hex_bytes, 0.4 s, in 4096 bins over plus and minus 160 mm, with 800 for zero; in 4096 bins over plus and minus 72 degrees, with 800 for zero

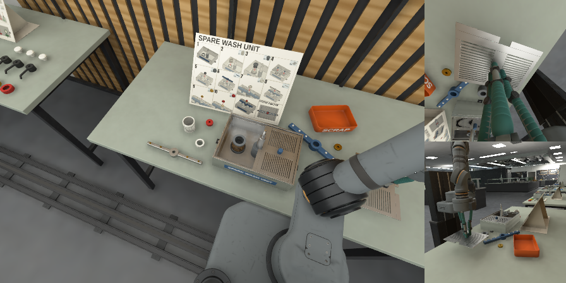R 560 668 224, -1 100 0, 63 1 -78, 17. Base. Camera 1579, 0 87 49, 100 0 0

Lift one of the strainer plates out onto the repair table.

87B8E2AFC7FC8057FEFFF800800800
